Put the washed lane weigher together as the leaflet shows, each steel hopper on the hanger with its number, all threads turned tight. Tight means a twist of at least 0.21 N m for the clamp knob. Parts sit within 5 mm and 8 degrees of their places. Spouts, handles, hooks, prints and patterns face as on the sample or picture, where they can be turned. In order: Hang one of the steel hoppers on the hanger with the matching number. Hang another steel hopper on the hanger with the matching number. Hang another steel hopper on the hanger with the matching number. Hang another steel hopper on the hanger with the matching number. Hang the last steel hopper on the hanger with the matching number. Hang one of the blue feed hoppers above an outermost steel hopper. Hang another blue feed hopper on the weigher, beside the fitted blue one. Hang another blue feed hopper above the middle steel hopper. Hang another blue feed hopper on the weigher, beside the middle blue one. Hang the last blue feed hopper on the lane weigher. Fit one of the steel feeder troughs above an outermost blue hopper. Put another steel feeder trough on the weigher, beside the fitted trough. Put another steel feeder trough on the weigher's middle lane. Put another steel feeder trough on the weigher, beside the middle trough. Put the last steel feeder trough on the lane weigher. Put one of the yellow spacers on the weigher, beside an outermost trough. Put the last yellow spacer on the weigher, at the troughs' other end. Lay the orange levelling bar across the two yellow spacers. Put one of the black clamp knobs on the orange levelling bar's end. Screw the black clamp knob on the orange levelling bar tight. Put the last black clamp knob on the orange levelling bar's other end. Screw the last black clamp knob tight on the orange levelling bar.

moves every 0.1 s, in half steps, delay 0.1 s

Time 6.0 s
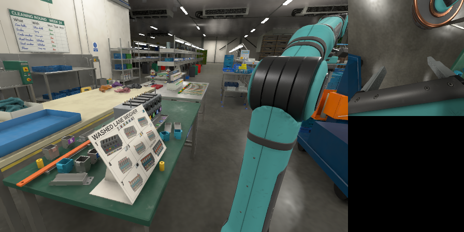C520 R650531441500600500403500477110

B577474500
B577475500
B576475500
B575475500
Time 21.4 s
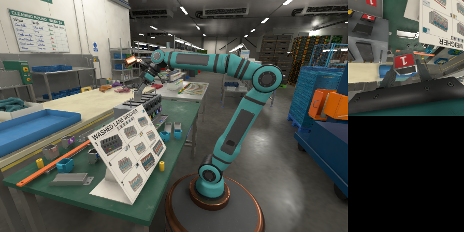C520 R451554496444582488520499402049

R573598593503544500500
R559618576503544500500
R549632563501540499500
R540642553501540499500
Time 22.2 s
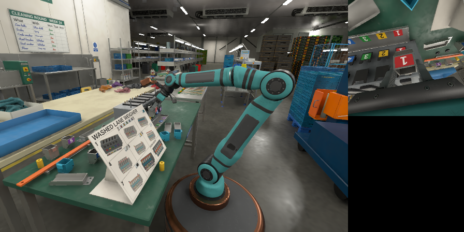C520 R466590517443582512479499402049

R471570518
R478538509
hold
hold
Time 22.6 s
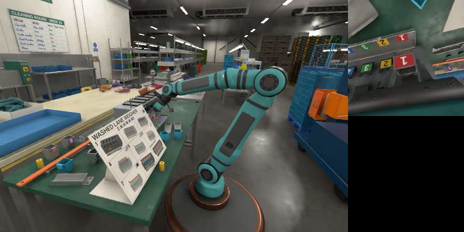C520 R462601520445582515474500403049

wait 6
R499498499
hold
hold
R490498501
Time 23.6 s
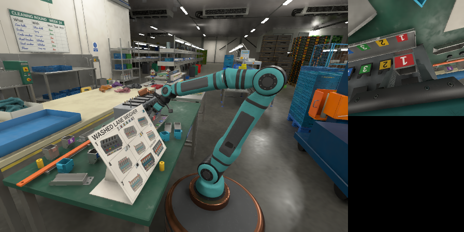C520 R462602520445582515474500403049

R481498503
R474502507
R474504507
R481510506
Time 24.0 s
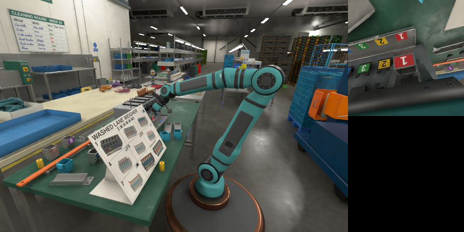C520 R459602521445582515474500403049

R490516501
R496520498
R499524499
R499524499
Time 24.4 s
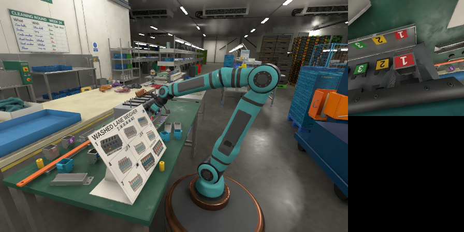C520 R457605522445582515474500403049

R499524499
R499520499
R499516499
hold
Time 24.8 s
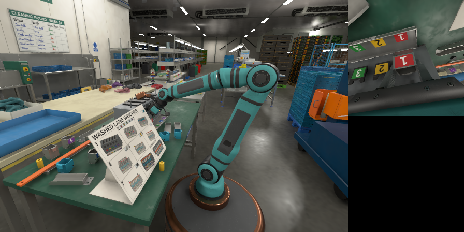C520 R457608522445582515474500403049

hold
hold
hold
R500498500500500500523
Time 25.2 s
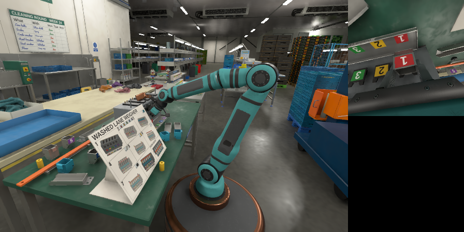C520 R457609522445582515474500403049

hold
hold
R500498497
hold
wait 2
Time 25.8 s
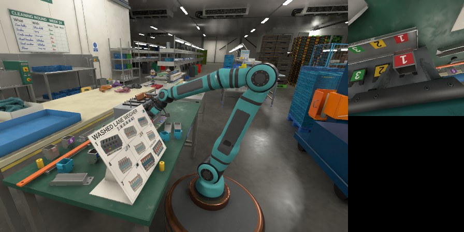C520 R457609522445582515474500403072

R510486496
R516472494
R525442488
R522416483500500497500
R507388480499500496500
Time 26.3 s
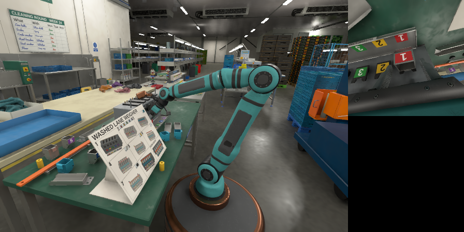C520 R459603521445582515474500403072

R487370477499500493500
R471360475498500491500
R463356474498502491500
R460354474498502491500
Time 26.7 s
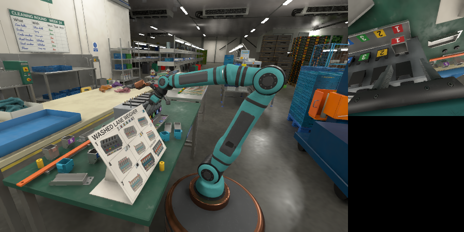C520 R456580517449585514474500404072

R460354474498502491500
R460354474498500491500
R459354473498500491500
R451362466498500491500
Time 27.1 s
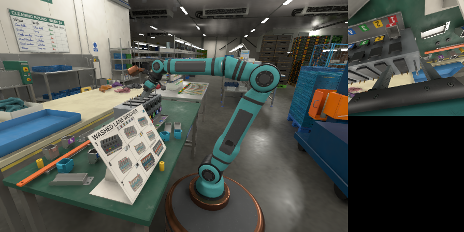C520 R451561513452587513473500404072

R438374459498502491500
R418406448496502490500
R400442437496502490500
R386490431496500490500
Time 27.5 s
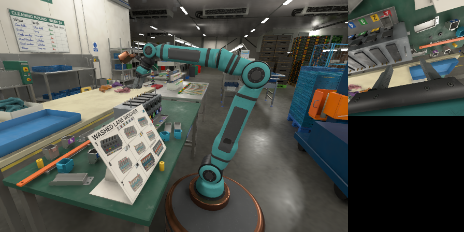C520 R438544506458590512472500404072

R382526426496500490500
R383554428496500490500
R386568428498500491500
R387572429496500493500
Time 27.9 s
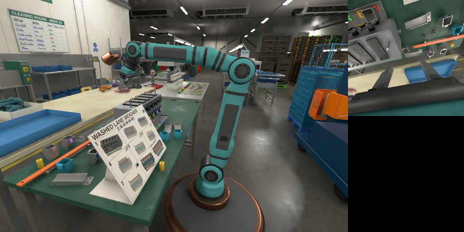C520 R422551496463592511472500404072

R390574430496500493500
R389576431496500493500
R390576432496500493500
R390576430496500493500
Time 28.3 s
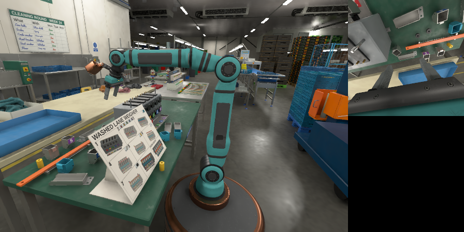C520 R404562486467594510472500404072

R390574430496502493500
R390574430499502493500
R389574431499500493500
R390574432499500493500
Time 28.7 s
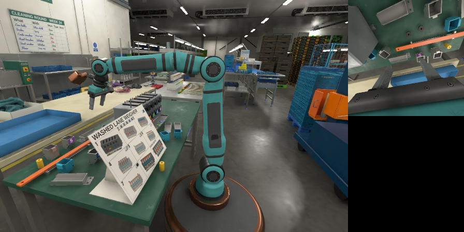C520 R387574475471595509471500404072

R390576432496500493500
R389576431496500493500
R389576431496500493500
R390574430496500493500
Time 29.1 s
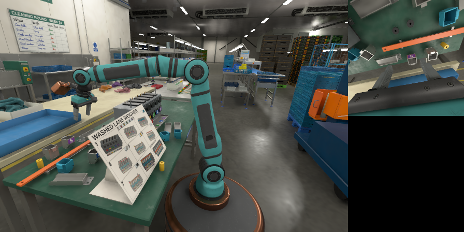C520 R370586465475597508471500404072

R391574431496502493500
R390574432496502493500
R390574432498502491500
R391572434498500491500
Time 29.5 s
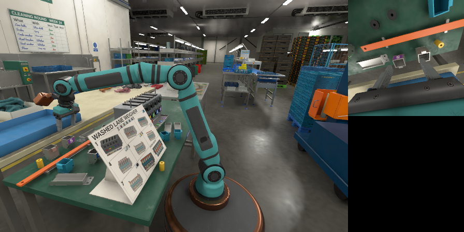C520 R353598455480598506470500405072

R400568437
R420554448499500496500
R442538463497500497500
R467520479
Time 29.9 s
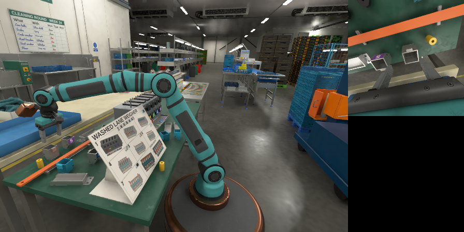C520 R339607446483598506470500405072

hold
hold
hold
hold
hold
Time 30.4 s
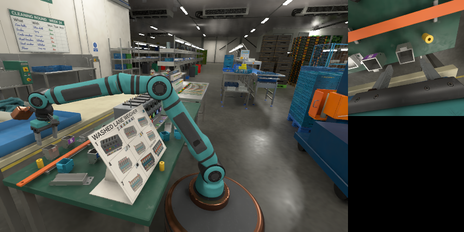C520 R337608445484599505470499405072

hold
hold
R503496497
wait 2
R506508497
R506524497
R507548496
R504568496
R504568496
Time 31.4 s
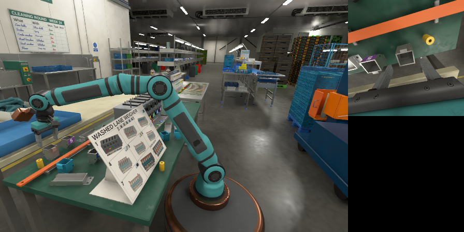C520 R338613445484599505470499405072

R503556497
R503532497
hold
R501504499
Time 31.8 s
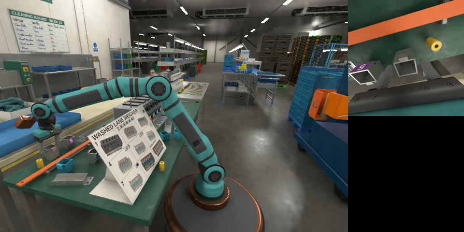C520 R338621445484599505470499405072

R501500499500500500467
hold
hold
hold
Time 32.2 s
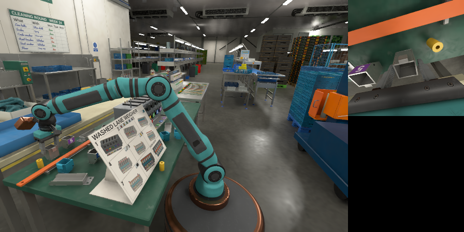C520 R338622445484599505470499405050

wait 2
R503484500
R504466502501502501500
R508436512501508501500
R513408526501518501500
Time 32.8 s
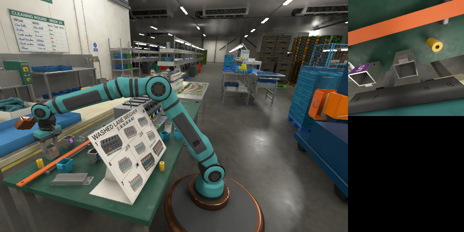C520 R338620445484599505470500405049

R520390549500530500500
R526386571500542500500
R535400595500548500500
R541422614500552500500
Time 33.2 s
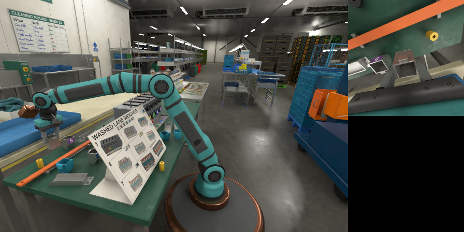C520 R341605452484598507455499411049

R546446628500554500500
R550466636501554499500
R550480638501552499500
R551488640501550499500
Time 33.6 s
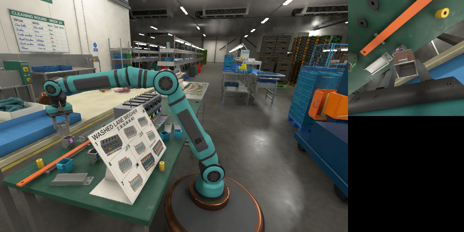C520 R347597471487599511432499427049

R553494641501550499500
R553498641500550500500
R551496640500550500500
R551494640500548500500
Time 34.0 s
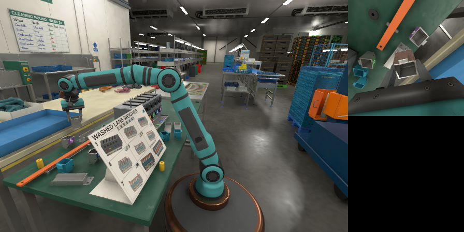C520 R354596493491599514415499447049

R553496641501548499500
R553498641501550499500
R551506640501552499500
R551516637501554499500
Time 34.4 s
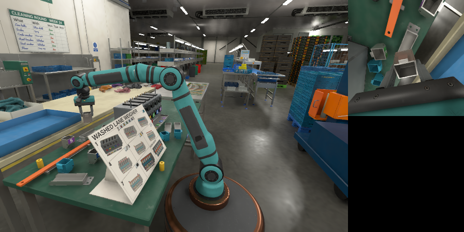C520 R362596515495599515404499471049

R548540627500558500500
R543566610501562501500
R533592581501560501500
R523606552501554499500
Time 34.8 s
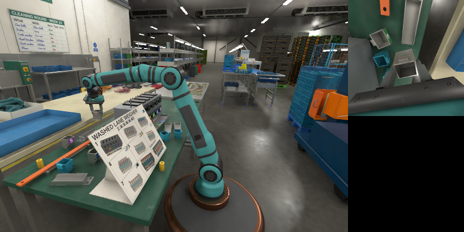C520 R369603534499599516400499501049

R513594526501542499500
R508570512501530499500
R506540503
hold
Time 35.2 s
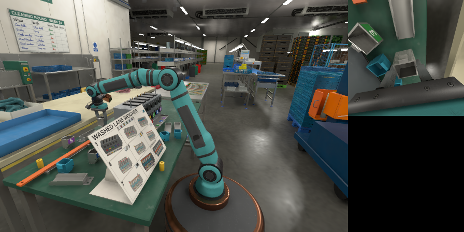C520 R371617539504599516403500524049

hold
hold
hold
hold
hold
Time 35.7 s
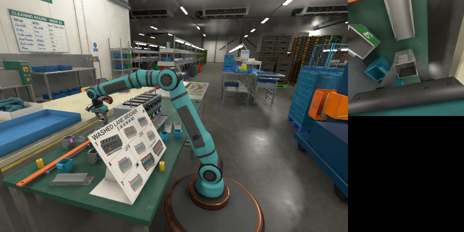C520 R371619539504599516403500526049

R501500499
R501504499
R501510499
R501510499
R501510499
R501508499
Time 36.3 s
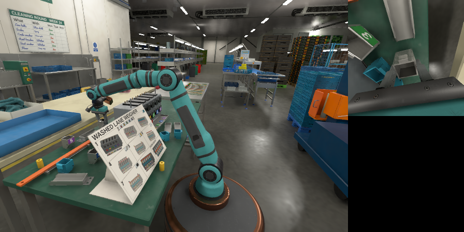C520 R371621539504599516403500526049

hold
hold
hold
hold
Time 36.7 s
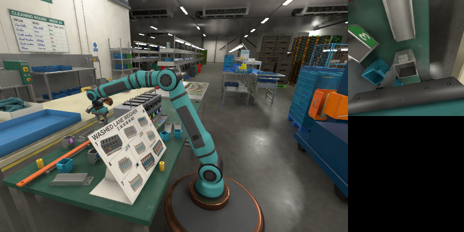C520 R371622539504599516403500526049

R503496500499500501523
hold
hold
hold
hold
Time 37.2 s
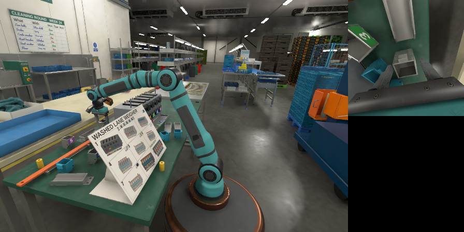C520 R371622539503599516403499526072

hold
R503482497
R503464497
R501440499503488500500
R501424499504474499500
R500420500507454499500
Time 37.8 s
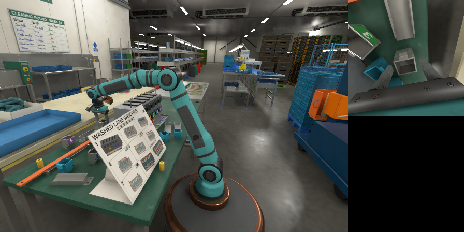C520 R371617539503599516403499523072

R499424501510436499500
R499432501511424501500
R499436501513418502500
R497440500513416502500
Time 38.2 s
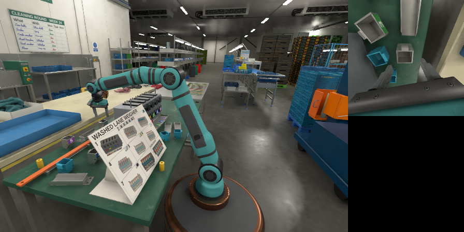C520 R370605539496598521401499486072

R497440500513416505500
R496440498511416506500
R494440500510416508500
R496440501510416508500
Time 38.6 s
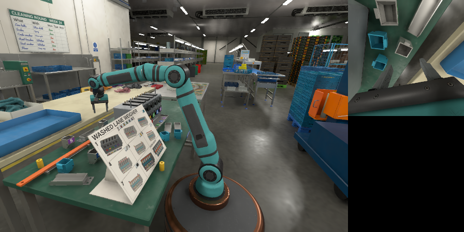C520 R369597539486596523414500449072

R497442500508414509500
R497446500509414510500
R497446500508416512500
R500454503505422512500
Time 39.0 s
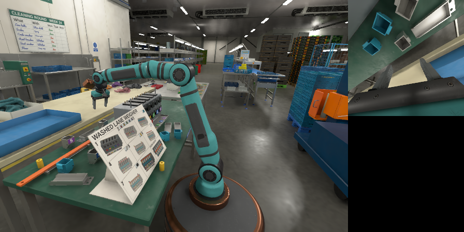C520 R368589539472594518445500416072

R501464507504430510500
R502478509502440509500
R502492509502446509500
R503510506501442510500
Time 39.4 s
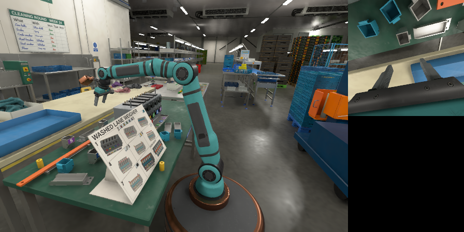C520 R368584541462592507482500402072

R503524503499432511500
R503536500499422511500
R503542497498418513500
R503546494497416511500
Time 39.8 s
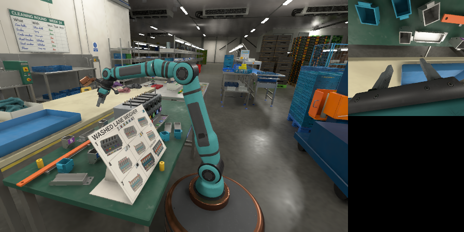C520 R368588541458590494514500401072

R505546493495416513500
R505548490494414511500
R508548490492414510500
R508550488491414508500
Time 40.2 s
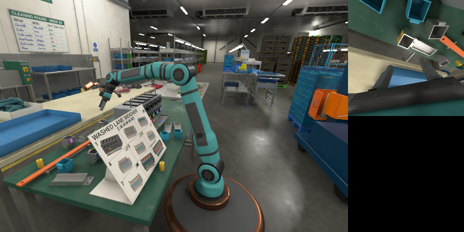C520 R369596540460587473556500417072

R509550489491414508500
R510550491488418508500
R510546491490422507500
R510538493490436504500
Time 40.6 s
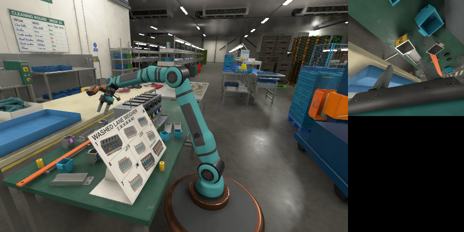C520 R370604539472584454586500449072

R507528493493452501500
R506514497496470501500
hold
hold
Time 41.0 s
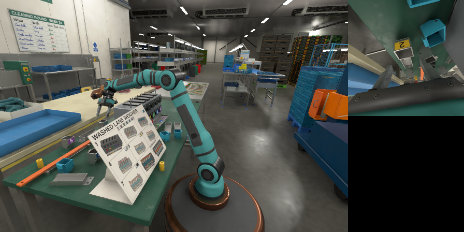C520 R370609538484582445596500473072

hold
hold
R501508499
R503522497
R503544497
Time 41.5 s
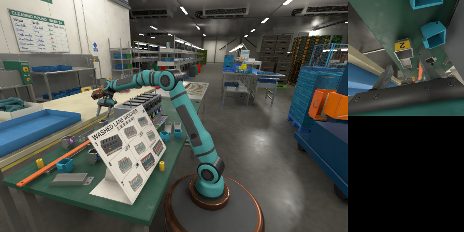C520 R371609538485582445597500474072

R501562499
R501562499
R501552499
R501530499
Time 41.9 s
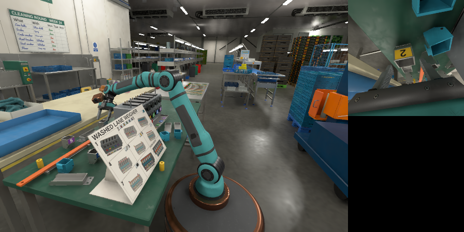C520 R370618538485582445597500474072

hold
hold
R501498499500500500467
hold
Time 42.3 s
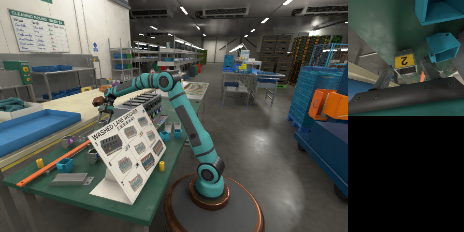C520 R370621538485582445597500474072

hold
hold
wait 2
R503482497
R506462497500502500500
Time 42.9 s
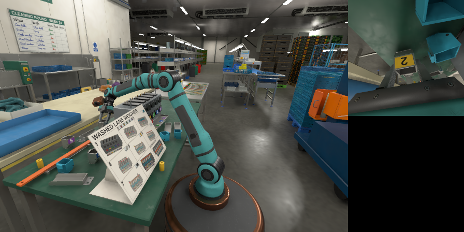C520 R370621538485582445597500474050

R517426498500508500500
R530396497500516500500
R547372498500526500500
R560360497500532500500
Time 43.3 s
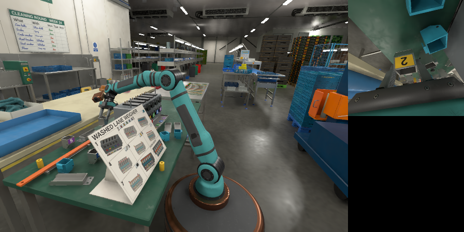C520 R374609538482582446595500468050

R568354498500536500500
R571354498500538500500
R570354496501538501500
R571354498501540501500
